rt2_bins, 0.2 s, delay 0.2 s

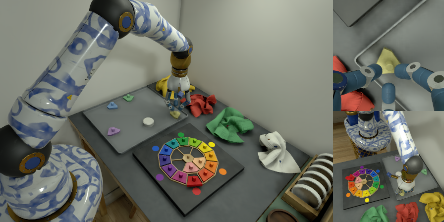R 602 -64 56, 0 -1 -100, -9 100 -1, 19, tips 0 -18 147, 15 8 146, -15 9 146. Base. Camera -47 -406 611, 67 40 -62, 55 -83 6

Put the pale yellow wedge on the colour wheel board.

0 127 129 119 128 128 128 221 128 128 128 128 128 128 128 128 128 128 128 128
